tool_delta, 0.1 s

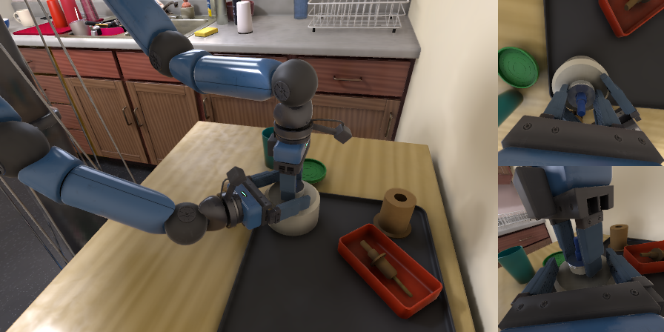R 57 421 476, 87 10 47, 48 0 -88, 90. L 62 417 478, 0 100 0, -36 0 -93, 48. Base. Camera 512, -4 60 80, 100 6 0

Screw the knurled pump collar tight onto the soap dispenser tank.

R484500501500495500500 L503500502500500512497 B500500500
